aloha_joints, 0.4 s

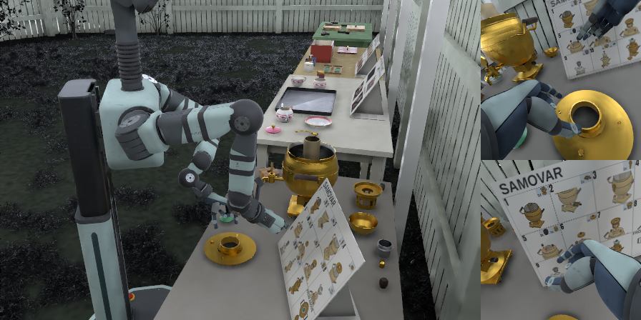R joints 112 19 -7 121 -38 45 28, 473 -190 832, 36 73 -58, 70 -62 -35, 20, tips 12 17 104, 13 62 105, 5 37 62, -8 33 56. L joints 59 11 69 117 41 84 2, 320 -79 768, 10 -50 -86, -98 -19 -1, 41, tips 12 -3 105, 12 -76 105, 5 -36 62, -8 -34 56. Torso joints 731. Base. Camera 158 -1303 1611, 15 89 -44, 99 -17 0
[1.038, 0.187, 1.203, 2.034, 0.720, 1.472, 0.038, 0.51, 0.012, -0.003, 0.105, 0.012, -0.076, 0.105, 0.005, -0.036, 0.062, -0.008, -0.034, 0.056, 1.951, 0.335, -0.121, 2.120, -0.664, 0.786, 0.494, 0.25, 0.012, 0.017, 0.104, 0.013, 0.062, 0.105, 0.005, 0.037, 0.062, -0.008, 0.033, 0.056, 0.731, 0.000, 0.000, 0.000]

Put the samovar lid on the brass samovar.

[1.041, 0.185, 1.199, 2.035, 0.719, 1.472, 0.039, 0.60, 0.012, 0.003, 0.105, 0.016, -0.082, 0.106, 0.004, -0.043, 0.082, -0.008, -0.034, 0.055, 1.951, 0.336, -0.120, 2.120, -0.665, 0.786, 0.493, 0.25, 0.012, 0.017, 0.104, 0.013, 0.062, 0.105, 0.005, 0.037, 0.062, -0.008, 0.033, 0.056, 0.731, 0.000, 0.000, 0.000]
